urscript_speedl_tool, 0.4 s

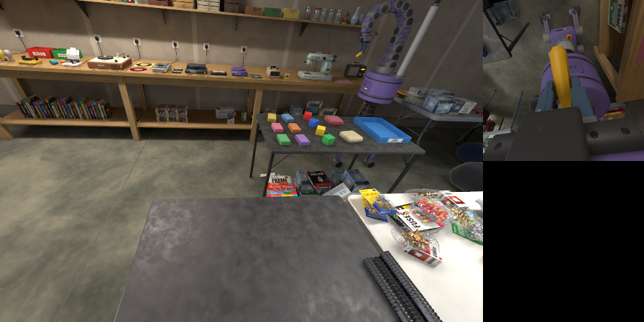R 1168 215 2151, 21 98 2, -9 0 100, 24. Base. Camera 725, 5 60 80, 100 -8 0

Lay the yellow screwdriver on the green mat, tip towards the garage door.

speedl(in_tool([0.000, 0.000, 0.000, 0.00, 0.00, 0.00]), a=5)
rq_move(255)
set_base([0.274, 0.007, 0.000])
